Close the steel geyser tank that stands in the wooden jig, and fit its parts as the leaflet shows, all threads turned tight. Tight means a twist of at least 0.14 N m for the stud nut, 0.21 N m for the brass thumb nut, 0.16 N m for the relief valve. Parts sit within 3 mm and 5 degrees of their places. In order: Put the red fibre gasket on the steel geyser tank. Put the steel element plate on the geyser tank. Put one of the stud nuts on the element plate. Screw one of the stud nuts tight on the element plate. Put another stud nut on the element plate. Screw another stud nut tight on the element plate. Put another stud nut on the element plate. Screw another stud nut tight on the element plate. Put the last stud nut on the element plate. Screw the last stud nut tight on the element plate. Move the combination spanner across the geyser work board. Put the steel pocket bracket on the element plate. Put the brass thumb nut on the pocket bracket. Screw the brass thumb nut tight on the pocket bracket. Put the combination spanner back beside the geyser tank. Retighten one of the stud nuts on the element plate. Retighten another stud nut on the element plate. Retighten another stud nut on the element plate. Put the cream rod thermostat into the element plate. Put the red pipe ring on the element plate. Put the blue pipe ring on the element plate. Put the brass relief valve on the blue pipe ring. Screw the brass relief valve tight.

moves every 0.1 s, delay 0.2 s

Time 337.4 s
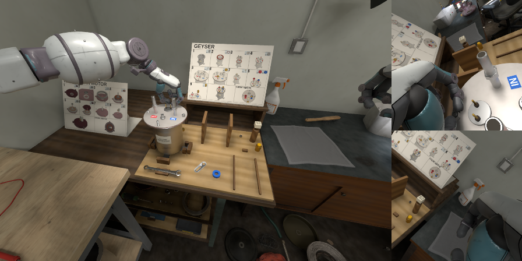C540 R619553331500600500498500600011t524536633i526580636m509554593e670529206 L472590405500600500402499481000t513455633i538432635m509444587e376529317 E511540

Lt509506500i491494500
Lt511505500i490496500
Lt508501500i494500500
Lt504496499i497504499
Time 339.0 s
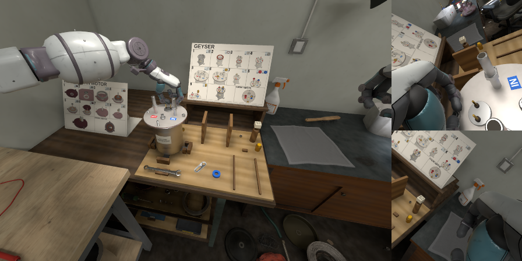C540 R619553331500600500498500600011t524536633i526580636m509554593e670529206 L471589405500600500402499481000t518456634i534433636m509444587e376529317 E511540

Lt495501499i504497499
Li503496500
Lt502505500i499495501
Lt508506500i493495500
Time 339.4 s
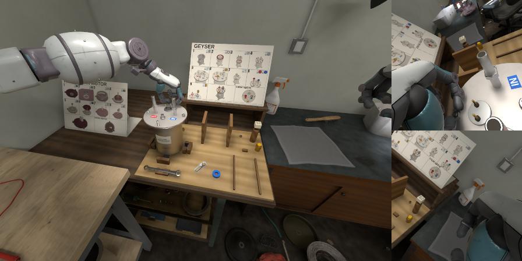C540 R619553331500600500498500600011t524536633i526580636m509554593e670529206 L472590405499600500402499481000t512456633i538431635m509444587e376529317 E511540

Lt511505500i489495500
Lt509502500i491498500
Lt505498500i496502500
Lt503494499i500506499
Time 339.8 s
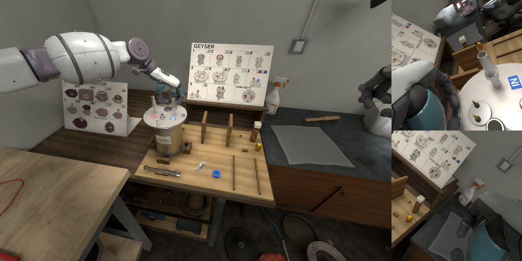C540 R619553331500600500498500600011t524536633i526580636m509554593e670529206 L472590405499600500402499481007t522461633i529425635m509444587e376529317 E511540

Lt501492498i501508498
Lt500493498i501507498
Lt499494498
Lt498494498
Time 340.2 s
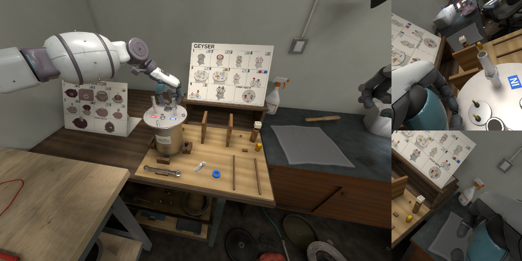C540 R619553331500600500498500600011t524536633i526580636m509554593e670529206 L472590405499600500402499481001t525458633i527430635m509444587e376529317 E511540

Lt498493498i503505498
Lt497493498i504506498
Lt497492498
Lt497492498i503507498
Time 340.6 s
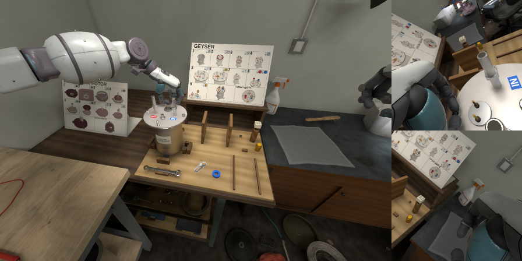C540 R619553331500600500498500600011t524536633i526580636m509554593e670529206 L472589405500600500402499481000t522457634i530430636m509444587e376529317 E511540

Lt497492497
Lt498491497i501507497
Lt496497499i502501499
Lt495500499i503498499
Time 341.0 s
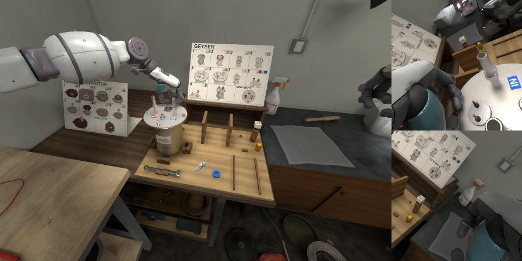C540 R619553331500600500498500600011t524536633i526580636m509554593e670529206 L471589405499600500402499481000t517456634i535433636m509444587e376529317 E511540

Lt496502499i504496500
Lt500504500i501495501
Lt505506500i495495500
Lt510505500i490495500
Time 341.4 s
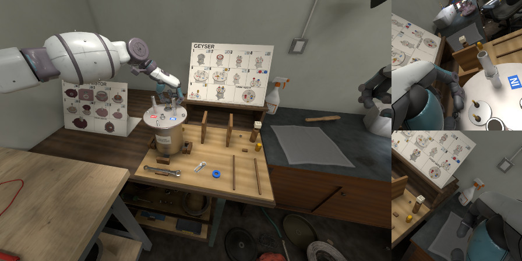C540 R619553331500600500498500600011t524536633i526580636m509554593e670529206 L472590405499600500402499481000t513457633i538430635m509444587e376529317 E511540

Lt511504500i490496500
Lt507500500i494500500
Lt503495499i498505499
Lt502492498i501508498
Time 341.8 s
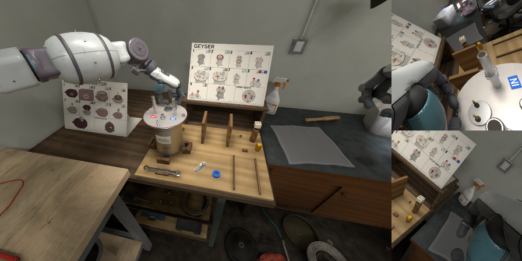C540 R619553331500600500498500600011t524536633i526580636m509554593e670529206 L472590405499600500402499481007t525462633i527425636m509444587e376529317 E511540

Lt500492498i501508498
hold
Lt498494498
Lt498493498i502505498
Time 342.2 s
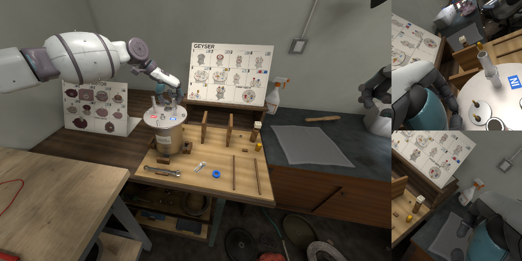C540 R619553331500600500498500600011t524536633i526580636m509554593e670529206 L472590405500600500402499481001t525458633i527430635m509444587e376529317 E511540

Lt497493498i503506498
Lt497492498i504506498
Lt497492498i503507498
Lt497492498i502507497
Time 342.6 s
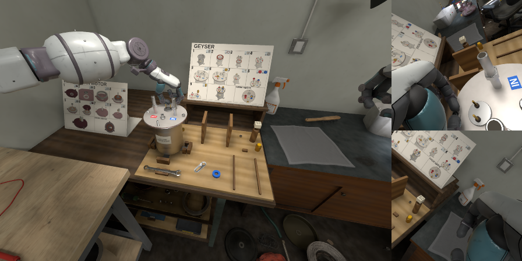C540 R619553331500600500498500600011t524536633i526580636m509554593e670529206 L472589405500600500402499481000t521457633i530430636m509444587e376529317 E511540

Lt498492498i501507497
Lt496497499i502502499
Lt496499499i503500499
Lt495501499i504497500
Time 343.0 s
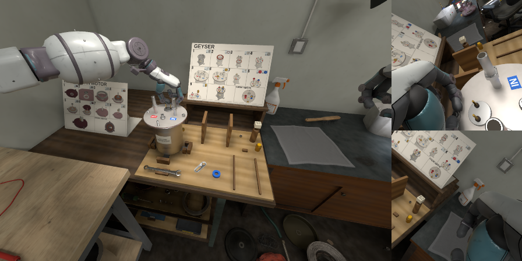C540 R619553331500600500498500600011t524536633i526580636m509554593e670529206 L471589405499600500402499481000t516456634i535433636m509444587e376529317 E511540

Lt498503499i503496500
Lt503505500i498495500
Lt509505500i492495500
Lt511504500i489495500
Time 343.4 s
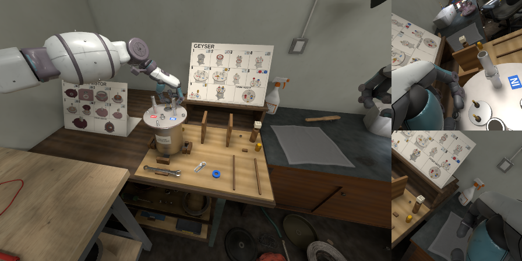C540 R619553331500600500498500600011t524536633i526580636m509554593e670529206 L472590405499600500402499481001t513458633i537429635m509444587e376529317 E511540

Lt508502500i492498500
Lt505498499i497503499
Lt502493499i500507499
Lt501491498i501508498
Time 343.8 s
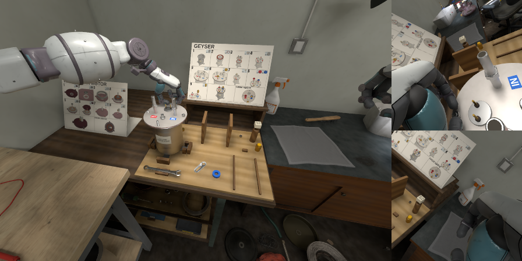C540 R619553331500600500498500600011t524536633i526580636m509554593e670529206 L472590405499600500402499481007t524462633i527425635m509444587e376529317 E511540

Lt499493499i501506499
Li501506498
Lt498494498i502506498
Lt498493497i503506497
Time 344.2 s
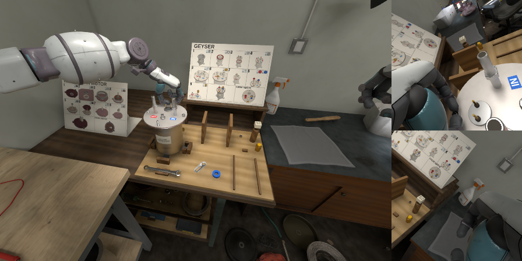C540 R619553331500600500498500600011t524536633i526580636m509554593e670529206 L472589405500600500402499481001t524458634i527430636m509444587e376529317 E511540

Lt497492497i503506497
Lt497492497i503506497
Lt497492498i502507498
Lt498492498i502507498
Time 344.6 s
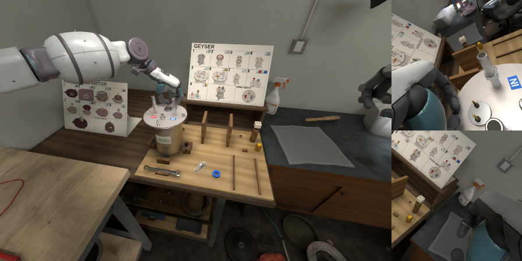C540 R619553331500600500498500600011t524536633i526580636m509554593e670529206 L472589405499600500402499481000t520457633i531431636m509444587e376529317 E511540

Lt499491498i501507498
Lt496498499i502501499
Lt495500499i504498499
Lt496502499i503496500
